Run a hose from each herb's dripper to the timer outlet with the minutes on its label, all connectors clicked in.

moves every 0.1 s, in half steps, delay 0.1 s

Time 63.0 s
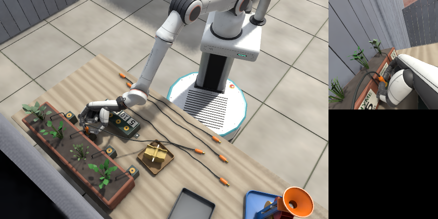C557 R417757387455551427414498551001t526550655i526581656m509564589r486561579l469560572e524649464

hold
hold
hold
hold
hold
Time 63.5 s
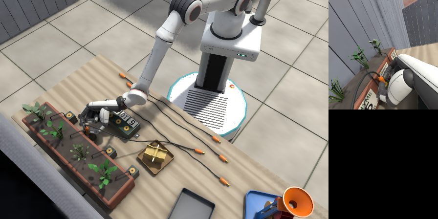C557 R417757387455551427414498551001t526550655i526581656m509564589r486561579l469560572e524649464

hold
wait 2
R505510503505500496500
R505514503508500493500
R505518503510500493500
R506520505510500493500t498517491
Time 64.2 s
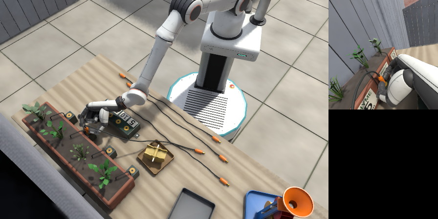C557 R417759387457557430414499551000t526551654i526581656m509564589r486561579l469560572e524649463

R505516503
R505516503
hold
hold
hold
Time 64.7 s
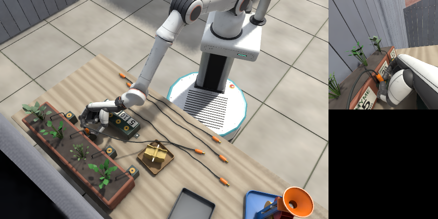C557 R417759387458559431414499551000t525552654i526580655m509564589r486561579l469560572e524649463

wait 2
R505508503t500512495i503488494
R503500503t500505498i501495498
R502500501498500501500t500499500i499500500
Ri499501500
R502500501t500498500i499502500
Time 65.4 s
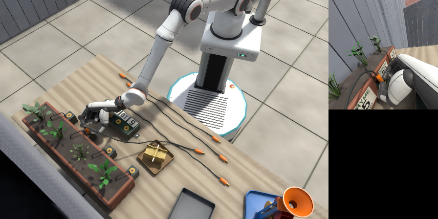C557 R417759387458559431414499551000t525551654i526580656m509564589r486561579l469560572e524648464

R502498501t500497500i500503500
R500486500t500495500i499506500m500499502r500499501l500499501
R499470498t500494500i499506500m500499507r500498506l501497506
R499456496t499496500m500497511r500498505l502495507
R500454494t500499501i500502501m500498511r500498509l500499506
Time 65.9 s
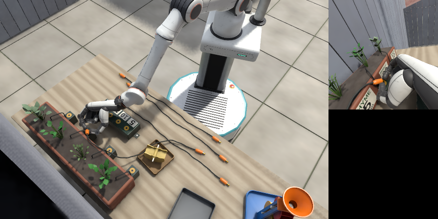C557 R417757387458559431414499551007t525546654i525586656m509563591r486560581l469558573e525646464

R501466496m500500508r500499506l500499503
R499476498t500501500m500500503r500500505l501500502
Rm500500503r500500503l501500502
Rm500500503r500500503l501500502
Rl500500503
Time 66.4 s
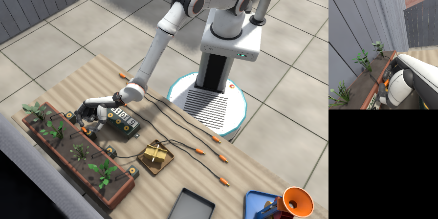C557 R417749386458559431414499551008t524545655i525588657m509561603r486558590l470556580e526642465

Rr500499502
Rl500500503
Rr500499501
Rt500504500i500495500
hold
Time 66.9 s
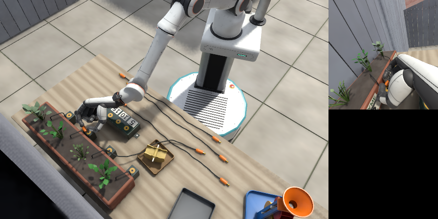C557 R417749386458559431414499551008t524545654i525588657m509562605r486557594l469556585e526642465

Rt500504500i500495500
Rt500503500i501495500
Ri501495500
Rt500503500i501495500
Rt500503500i500495500
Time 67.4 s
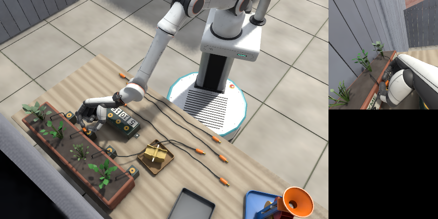C557 R417750386458559431414499551000t524550654i526581657m509562605r486557594l469556585e526642465

R502498501t500504500i500495500
R502502501t500504500i500496500
R502504501t500504500
R502504501t500504500
R502506501t500504500
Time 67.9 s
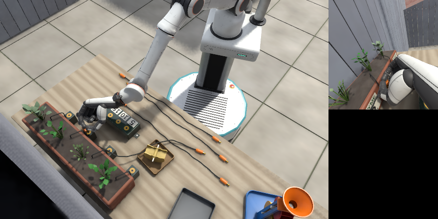C557 R417750386458559431414499551000t524556655i526575657m509562605r486557594l469556585e526642465

R502508501t500501499i501496498m499500500l501500499
Rt500501499m500500496r500501497l501500497
Rm500499495r500500496l501500496
Rr500500496
Rm500500496r500500496l500501497
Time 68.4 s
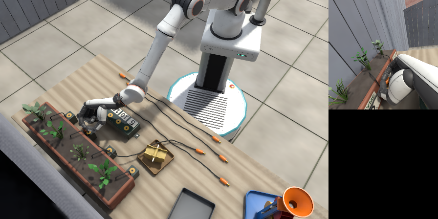C557 R417752386458559431414499551000t524556655i527574657m509561601r486557591l470556581e526643464

R504490505i500499499
R511472515t500495500i499506500m500501501r500501500l500500501
R521448521501498502500t500488500i498515500m500500503r500500503
R529420520502492501500t500484502i498518500m500499505r500500506
R540408515504484501500t500488501m499500503r500500503l500500503
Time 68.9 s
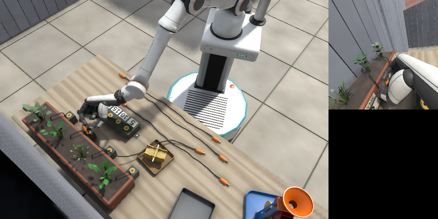C557 R420745389458558430413498550002t524549655i526584657m509562601r486557590l470556581e529633468

R554416506505476503500t500494500m499500503r500500503
R571440499507470502500m500501502
R586462493507464502500t500499499l501500502
R591480491507462502500
R591492489507462502500
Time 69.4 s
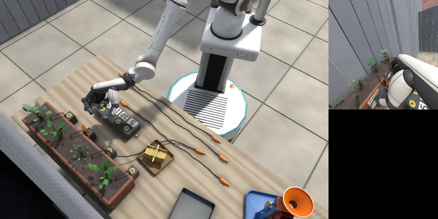C557 R438728389475562426404493527016t524540655i525593657m509562605r486557594l470556584e538615477

R587496490507462502500
R583498491509460501500
R579498492509460501500
R577496491507460502500
R577498491507460502500
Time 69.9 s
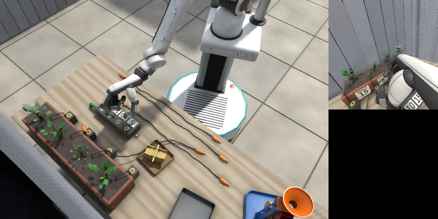C557 R460728387496567426401490496017t524540655i525593657m509562605r486557594l470556585e542610481

R573498492507462502500
R572498490509460501500
R572496490509460501500
R572496490507460502500
R574496490507460502500
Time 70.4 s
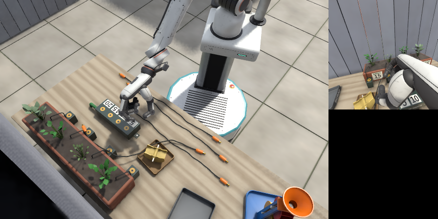C557 R483728384521573436410489458017t524540655i525593657m509562605r486557594l470556585e545606485

R572498490509462501500
R574498490509462503500
R578498489507460504500
R580496488507460502500
R579496486509462501500
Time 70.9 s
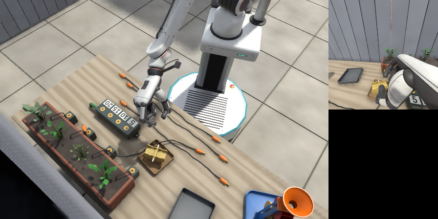C557 R504728382539579452431490429017t524540655i525593657m509562605r486557594l470556585e548605484

R585496484509462501500
R590498485509462501500
R594502486507462504500
R596512485507462504500
R598532485507464502500
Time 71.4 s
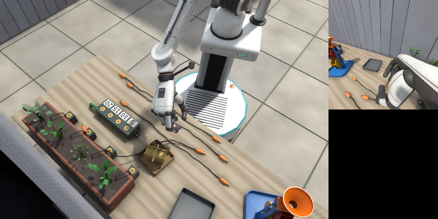C557 R525728379548583472456495410017t524540655i525593657m509562605r486557594l470556585e551604482

R588556486506470500500
R568576490504478501500
R546578494502486501500
R527558498500494500500
R512532498
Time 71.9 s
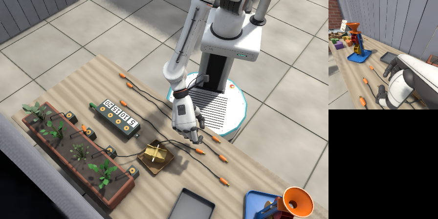C557 R546744377552585490480500402017t524540655i525593657m509562605r486557594l470556585e551612470

R506518500
R504510501
R501502502
R501500502
hold
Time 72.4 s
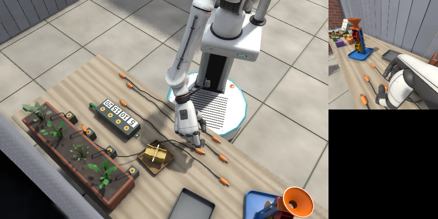C557 R548750377552585489481500402017t524540655i525593657m509562605r486557594l470556585e550614468

hold
hold
hold
R499498502
R499500502
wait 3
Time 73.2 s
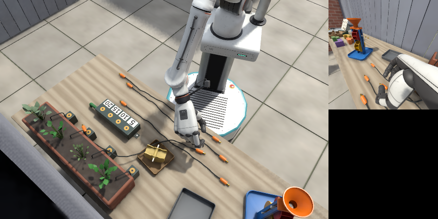C557 R548750377552585489480499402017t524540655i525593657m509562605r486557594l470556585e550615467

R499512496500504500500
R498526492500510500500
R500536492500518500500
R498540492498524501500
R498542494498528501500
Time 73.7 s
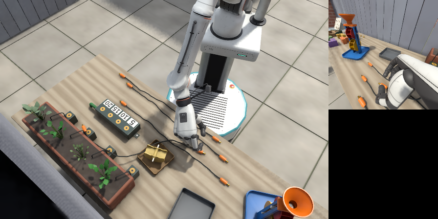C557 R547756374551585484471500404017t524540655i525593657m509562605r486557594l470556585e550617465

R499542498500528500500
R500534500500518500500
R501526502500510500500
R500516500
R500510500
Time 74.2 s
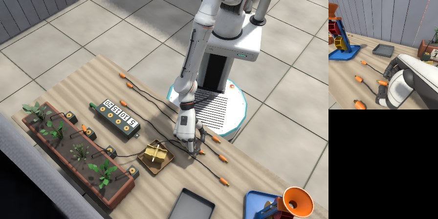C557 R547766373548584476455500411017t524540655i525593657m509562605r486557594l470556585e550622460

hold
hold
hold
R501500502
R499504498
R499508496
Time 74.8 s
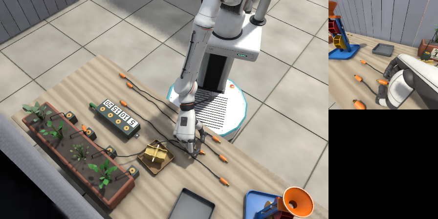C557 R547767373548585476455500411017t524540655i525593657m509562605r486557594l470556585e550623459

R499508496
R497508497
R497508497
R497508497
R499508496
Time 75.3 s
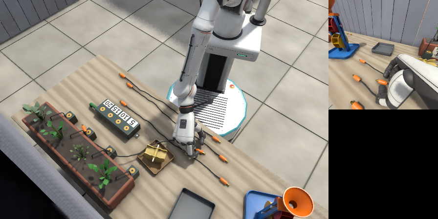C557 R546770371548585476455500411017t524540655i525593657m509562605r486557594l470556585e549625458

R499508496
R497508497
R497508497
R500508500
R501510502
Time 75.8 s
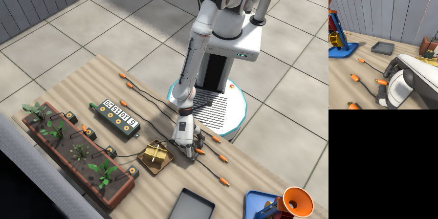C557 R545773370548585476455500411017t524540655i525593657m509562605r486557594l470556585e548628456

R501510502
R501510502
R501498502
Rl500499500
hold
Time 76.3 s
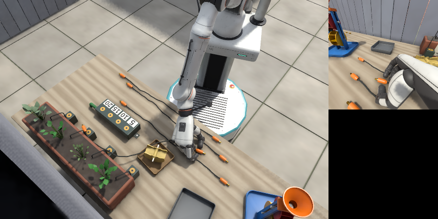C557 R545774370547585476455500411017t524540655i525593657m509562605r486557594l470556585e548629456

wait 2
Ri499500500
Rt500501500i500499500
Rt500505500i500495500
R501500502
Rt500504500i501495500
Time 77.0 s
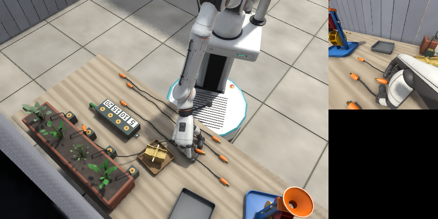C557 R545774370548585476455500411013t524542655i525590657m509562605r486557594l470555585e548629456

Rt500503500i501495500
R500502500i501495500
Rt499503500i500495500
Rt499503500i500495500
Rt499504500i500495500
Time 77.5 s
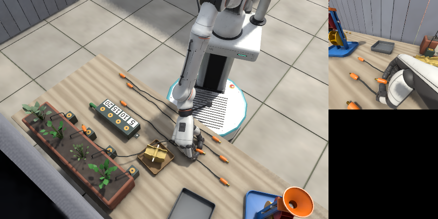C557 R545774370548585476455500411006t525545655i526583657m509562605r486557594l470555585e548630455

R501502502t499504500i500495500
R501502502498500501500t499500500i500499500
Rt500507497i501493496m500500498r499500498l500501498
Rt501513494i503487493m500499495r500500496l501500496
R501498502t501517493i503483491r500500496l501501496
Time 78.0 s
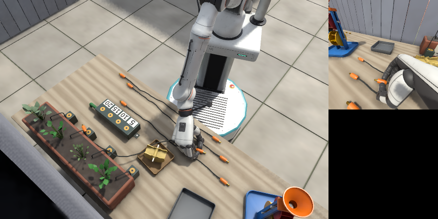C557 R545775370547585476455499411001t525548654i526579656m509562603r486557592l470556583e548630455

R501492502t501517493m500500495r500500496l501501496
R501486502t501515494i503487493m500500495r500500496l501501496
R501478502t501510496i502491495r500500496
R501476502t500508497i501493497m500500496r500501496l500501497
R501476502m500500496r499501496l500501497
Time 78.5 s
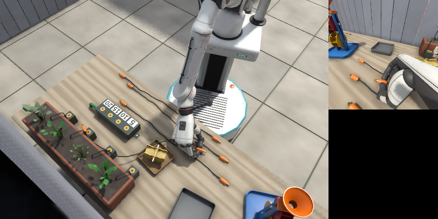C557 R545771370547585476455499411000t525548655i526579657m509561596r487557586l470557577e549627457

R500478500500500500500m500500496r499501496l500501497
R501486502t501508497m500500496r499501496l500501497
R502492501
Rm500502498r500502498l500501498
hold
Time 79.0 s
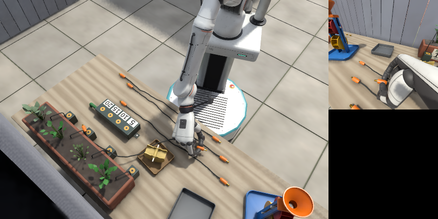C557 R545768370547585476455499411001t524548655i526579657m509563590r486559581l469559573e550624458

hold
R491488511m500501499r499502499
R481474520
R466452533t501509496i502491495
R455440545t501508497i502492496r500501499
R448432549499498504500t501510496i502490495
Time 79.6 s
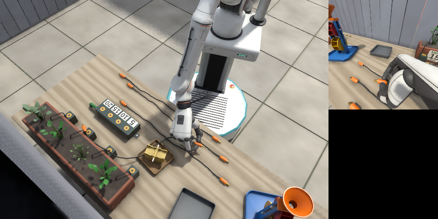C557 R540760375547585475455499411002t524548655i526579657m509564589r485561580l469559573e548617466

R450432549496494507500t501511495i502489493
R450432549495492512500t501513494i502487492
R450434549495490516500t502514494i503486492
R450432549493488519500t502516493i503485492
R450434549493486519500t502517492i503484491
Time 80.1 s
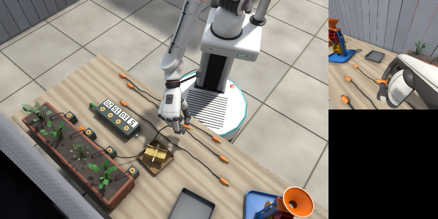C557 R525742388539588473460490409001t524549655i527578657m509564589r486561579l469559572e549605482

R448434547492484521500
R446434548491484524500
R448436547489484524500
R447434546489484524500
R445432544489484526500
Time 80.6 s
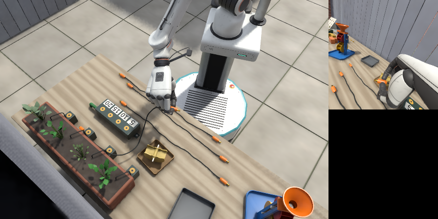C557 R512727399525592469475475406001t524549655i526578657m509564589r486561579l469559572e551599493

R446432542489484526500
R448432535489482526500
R446430529489482526500
R442426524488484529500
R445426519488484529500
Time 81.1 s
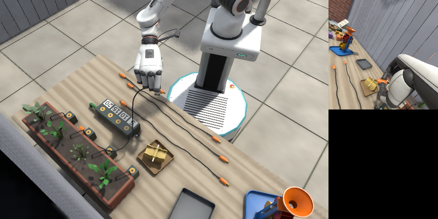C557 R496708408506592461497461408001t524549655i526578657m509564589r486561579l469559572e555595503

R447426512489484526500
R445424506489484524500
R446422500489486524500
R448424495491486524500
R450424492490486522500
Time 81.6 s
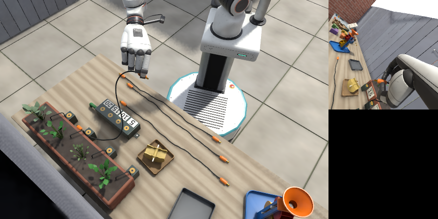C557 R478685410489586449524453415001t524549655i526578657m509564589r486561579l469559572e554594507

R451424492489488520500
R453422489491490517500
R453418489493490517500
R455420489493492512500
R457418488495496510500
